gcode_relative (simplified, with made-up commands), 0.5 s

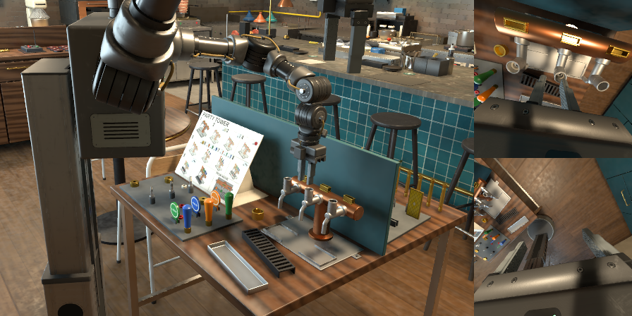R 436 -341 690, 0 0 -100, 0 -100 0, 110. L 566 195 228, 0 0 -100, 47 -88 0, 28. Base. Camera 140 -1113 817, 14 92 -36, 99 -15 2

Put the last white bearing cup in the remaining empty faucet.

T2 G91 G1 X-84.5 Y101.7 Z-3.8
